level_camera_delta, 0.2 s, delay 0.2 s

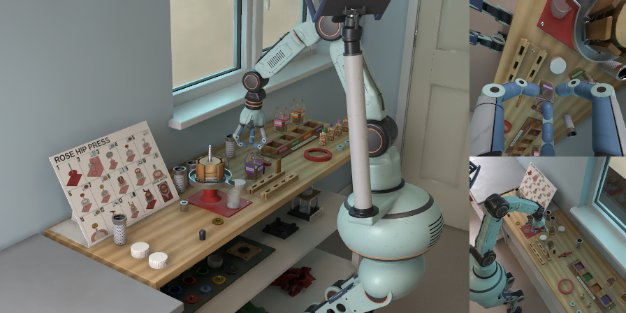R 63 870 2148, -5 100 4, -80 -6 60, 29, tips 0 -22 133, 19 11 133, -19 11 133. Base. Camera 1041, 0 39 92, 100 -1 0

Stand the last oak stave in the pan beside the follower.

R572541574500499498500t500500500i500500500m500500500
